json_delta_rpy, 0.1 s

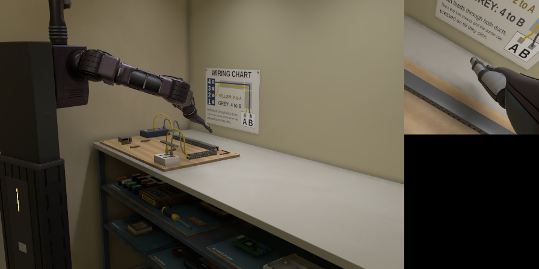R 611 -214 916, 8 25 -97, 94 -35 -1, 23, tips 51 85 63, 21 118 85, 4 124 91, -15 117 87, -34 101 74. Base. Camera -911 -1291 1287, 81 55 -20, 56 -83 0

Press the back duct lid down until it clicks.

{"arm": {"grip": 0.00, "thumb": {"thumb_x": -7.8, "thumb_y": -12.0, "thumb_z": 3.6}, "index": {"index_x": -1.6, "index_y": -25.9, "index_z": 3.5}, "middle": {"middle_x": 0.7, "middle_y": -33.6, "middle_z": -10.7}, "ring": {"ring_x": 2.5, "ring_y": -34.8, "ring_z": -4.0}, "little": {"little_x": 4.3, "little_y": -24.5, "little_z": 5.4}}}
